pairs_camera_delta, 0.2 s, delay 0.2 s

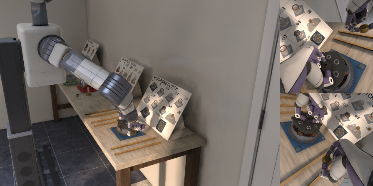R -34 222 1458, -12 90 41, 56 -28 78, 11, tips 18 28 107, 18 64 109, 6 45 63, -10 42 56, -22 42 51. L -75 166 1615, -2 97 22, -100 -3 5, 15, tips 17 -26 107, 17 -66 108, 7 -45 63, -10 -42 56, -22 -42 51. Base. Camera 1570, 1 -94 -35

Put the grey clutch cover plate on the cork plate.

R: position x=+0 y=+0 z=+0 grip=-11 thumb thumb_x=+0 thumb_y=+8 thumb_z=-4 index index_x=+2 index_y=-10 index_z=-5 middle middle_x=+0 middle_y=-1 middle_z=+0 ring ring_x=+0 ring_y=+0 ring_z=+0 little little_x=+0 little_y=+0 little_z=+0 | L: position x=+0 y=+11 z=+5 rotation rx=-0.9 ry=+0.9 rz=+0.1 grip=-15 thumb thumb_x=+1 thumb_y=-8 thumb_z=-4 index index_x=+2 index_y=+9 index_z=-4 middle middle_x=+0 middle_y=+1 middle_z=+0 ring ring_x=+0 ring_y=+0 ring_z=+0 little little_x=+0 little_y=+0 little_z=+0 | base forward=+0 left=+0 turn_left=+0.0
